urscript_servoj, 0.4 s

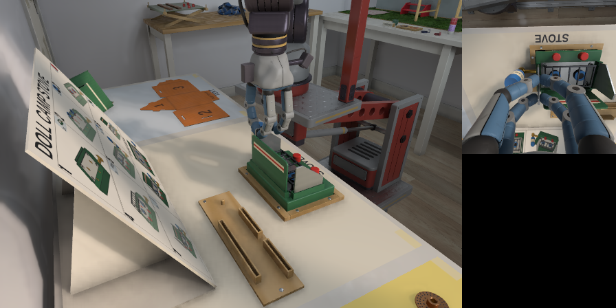R joints -45 17 125 0 38 -38, 609 300 98, -1 0 -100, 13 99 -1, 0, tips 18 -5 146, 18 8 146, -18 7 147, -18 -9 146. Torso joints 329. Base. Camera 985 760 393, -46 -73 -51, -84 55 -4
servoj([-0.7811, 0.3050, 2.1777, 0.0026, 0.6674, -0.6587])
rq_move(255)
set_thumb([0.018, -0.005, 0.146])
set_index([0.018, 0.008, 0.146])
set_middle([-0.018, 0.007, 0.147])
set_ring([-0.018, -0.009, 0.146])
set_torso([0.329])
set_base([0.000, 0.000, 0.0000])

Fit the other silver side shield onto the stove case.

servoj([-0.7677, 0.3316, 2.1758, 0.0297, 0.6529, -0.6943])
rq_move(254)
set_thumb([0.018, -0.003, 0.145])
set_index([0.018, 0.004, 0.144])
set_middle([-0.018, 0.002, 0.145])
set_ring([-0.018, -0.004, 0.144])
